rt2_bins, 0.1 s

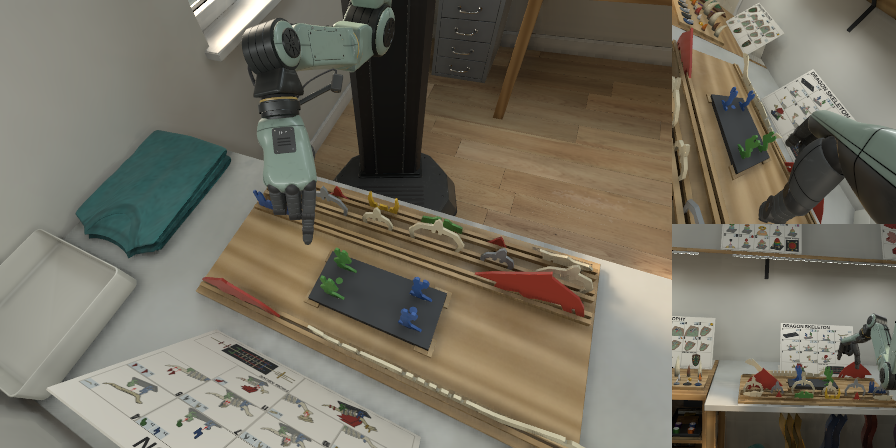R 599 -135 163, 14 -10 -98, 96 24 12, 66, tips 20 0 149, 20 117 151, 8 53 89, -13 49 80. Base. Camera 936 26 656, -52 -17 -84, -10 99 -14

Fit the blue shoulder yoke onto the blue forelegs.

0 120 119 127 123 127 149 108 128 128 128 128 128 128 128 128 128 128 128 128 128 128 128
